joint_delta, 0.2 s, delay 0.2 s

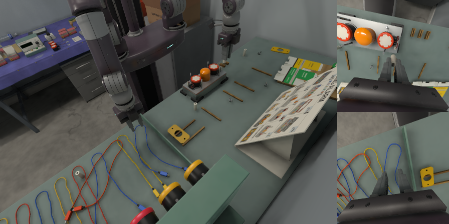R joints 22 18 36 101 0 25 -16, 377 -319 101, 0 0 -100, 10 99 0, 29. L joints 5 12 28 109 -1 30 -5, 390 221 154, 0 1 -100, 1 100 1, 14. Torso joints 766. Base. Camera 805 -417 618, -56 34 -75, 64 76 -13

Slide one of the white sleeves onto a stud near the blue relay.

R500500500500501500499500 L447475479504510543545486 B500500500
